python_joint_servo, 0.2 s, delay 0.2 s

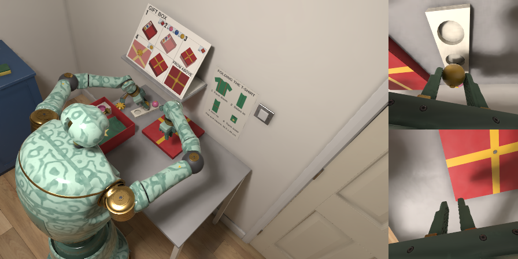R joints 106 17 -90 84 129 -111 12, 546 -55 939, 0 1 -100, 100 1 0, 19. L joints 90 46 -90 79 -114 57 -10, 675 256 839, 46 -27 -85, 50 86 0, 40. Torso joints 240. Base. Camera -160 -599 2097, 56 32 -77, 65 -74 16
right.servo_j([1.850, 0.305, -1.574, 1.458, 2.260, -1.935, 0.204])
right.gripper.move(0.019)
left.servo_j([1.572, 0.802, -1.564, 1.384, -1.996, 0.987, -0.179])
left.gripper.move(0.040)
torso.move(0.240)
base.move(0.000, 0.000, 0.000)

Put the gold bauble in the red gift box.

left.servo_j([1.644, 0.958, -1.580, 1.593, -1.990, 1.111, -0.214])
left.gripper.move(0.038)
